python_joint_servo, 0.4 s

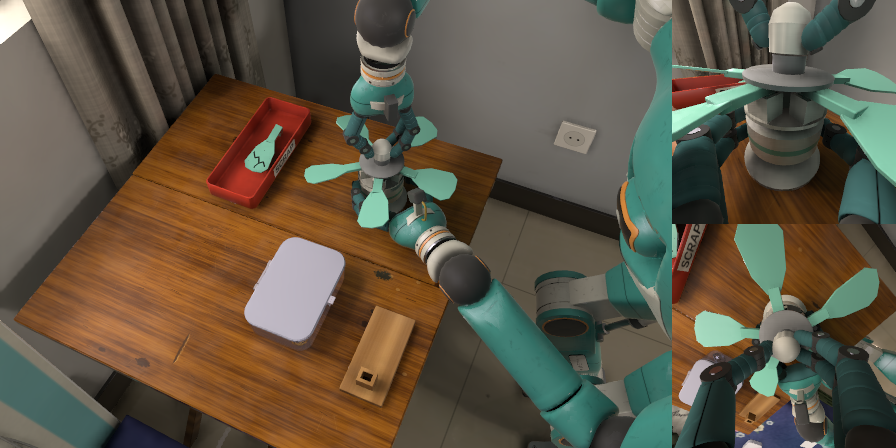R joints 104 69 -61 116 91 -93 -130, 478 -171 764, 0 1 -100, -93 -37 -1, 20, tips 0 -18 145, 12 19 146, -12 19 146. L joints 40 6 -33 105 -150 28 -113, 474 -169 678, 54 -83 -13, -84 -55 0, 68, tips 0 43 145, 12 -42 147, -12 -42 146. Torso joints 283. Base. Camera 460 446 1451, 9 -56 -82, -99 -9 -4
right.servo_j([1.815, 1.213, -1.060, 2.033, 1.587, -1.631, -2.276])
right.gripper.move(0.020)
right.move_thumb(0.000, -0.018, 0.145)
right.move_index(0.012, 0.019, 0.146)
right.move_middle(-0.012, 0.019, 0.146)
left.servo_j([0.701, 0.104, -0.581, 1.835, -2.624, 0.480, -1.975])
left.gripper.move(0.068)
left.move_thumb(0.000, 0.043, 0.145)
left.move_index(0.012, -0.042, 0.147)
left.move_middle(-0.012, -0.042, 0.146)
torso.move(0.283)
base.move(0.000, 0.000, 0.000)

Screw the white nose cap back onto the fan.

right.servo_j([1.835, 1.228, -1.071, 2.036, 1.602, -1.623, -1.333])
right.gripper.move(0.005)
right.move_thumb(0.000, -0.013, 0.143)
right.move_index(0.012, 0.015, 0.145)
right.move_middle(-0.012, 0.015, 0.145)
left.servo_j([0.702, 0.100, -0.577, 1.844, -2.631, 0.492, -1.972])
left.gripper.move(0.054)
left.move_thumb(0.000, 0.007, 0.135)
left.move_index(0.012, -0.011, 0.140)
left.move_middle(-0.012, -0.011, 0.140)
torso.move(0.280)
